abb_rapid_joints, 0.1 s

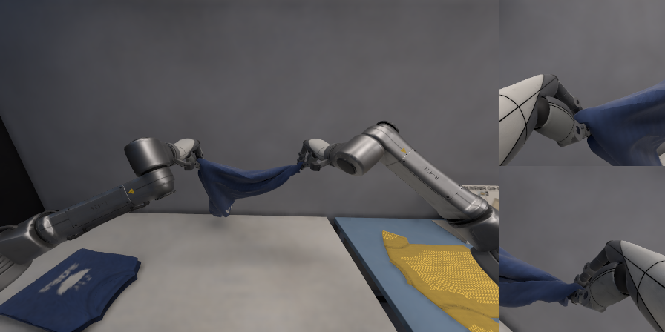R joints 63 58 -24 103 -136 63 -144, 743 -194 479, 62 13 -77, 75 16 64, 0, tips 17 39 135, 25 54 136, 9 57 138, -11 52 132. L joints 64 58 -43 117 27 -65 61, 742 179 479, 62 -13 -77, -76 16 -63, 0, tips 17 -41 134, 26 -54 136, 5 -52 135, -11 -52 132. Torso joints 746. Base. Head 0 20. Camera 148 0 686, 94 0 -34, 0 -100 0
T_ROB_R: MoveAbsJ [62.9,57.9,-23.6,103.0,-136.5,63.1,-143.6], vmax, fine, tool0;
T_ROB_R: g_MoveTo 0.0;
T_ROB_R: Set_thumb [16.6,39.4,135.3];
T_ROB_R: Set_index [25.2,54.0,135.6];
T_ROB_R: Set_middle [8.6,56.9,138.0];
T_ROB_R: Set_ring [-11.0,51.6,131.6];
T_ROB_L: MoveAbsJ [64.1,58.0,-42.6,116.7,26.9,-65.0,61.4], vmax, fine, tool0;
T_ROB_L: g_MoveTo 0.0;
T_ROB_L: Set_thumb [17.0,-41.1,134.4];
T_ROB_L: Set_index [26.5,-54.4,135.9];
T_ROB_L: Set_middle [5.0,-52.0,135.3];
T_ROB_L: Set_ring [-11.0,-51.7,131.5];
Set_torso [745.8];
Set_base [0.0,0.0,0.0];
Set_head [0.0,19.9];

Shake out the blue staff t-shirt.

T_ROB_R: MoveAbsJ [51.8,60.8,-25.2,116.3,-137.1,68.5,-136.3], vmax, fine, tool0;
T_ROB_R: Set_thumb [22.6,82.4,113.3];
T_ROB_R: Set_index [19.0,31.1,123.7];
T_ROB_R: Set_middle [5.0,40.2,128.5];
T_ROB_R: Set_ring [-11.0,51.9,131.6];
T_ROB_L: MoveAbsJ [53.1,60.6,-45.9,129.5,24.4,-71.1,66.8], vmax, fine, tool0;
T_ROB_L: Set_thumb [21.9,-80.7,113.6];
T_ROB_L: Set_index [18.1,-30.0,123.7];
T_ROB_L: Set_middle [5.4,-39.9,128.2];
Set_base [0.1,0.0,0.0];
Set_head [-0.1,19.9];
